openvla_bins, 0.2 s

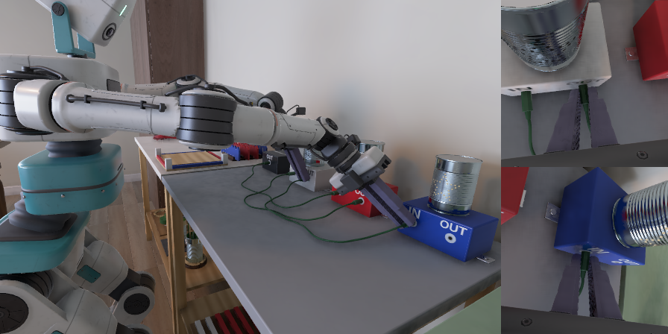R 333 115 589, 67 73 -9, 37 -44 -82, 11. L 173 32 889, 43 86 28, 46 6 -89, 12. Base. Camera 295, 2 -97 -25

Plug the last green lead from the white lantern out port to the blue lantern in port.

119 129 123 128 128 128 0 126 128 127 128 128 128 0 128 128 128
